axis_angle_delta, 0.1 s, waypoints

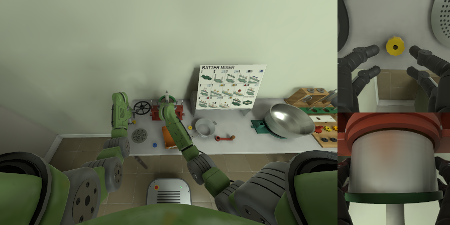R 649 10 143, 76 1 -65, -1 100 0, 112, tips 19 -65 149, 18 63 147, -18 69 146, -18 -70 146. L 575 297 40, 0 0 -100, -100 -1 0, 43, tips 19 30 147, 18 -29 147, -18 -29 147, -18 30 147. Base. Head 0 55. Camera 108 1 808, 58 0 -82, 0 -100 0

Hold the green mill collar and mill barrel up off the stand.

right position: 0.0 0.0 3.6; rotation: -0.64 0.42 0.64 0.5; gripper: 9.8; thumb: -0.1 3.1 0.2; index: 0.0 -5.0 -0.3; middle: 0.0 -3.6 0.6; ring: 0.0 3.8 0.6
left position: -0.1 0.0 0.0; gripper: 4.4; thumb: 0.0 0.0 0.0; index: 0.0 0.0 0.0; middle: 0.0 0.0 0.0; ring: 0.0 0.0 0.0
base: 0.0 0.0 0.0
head: 0.1 0.0
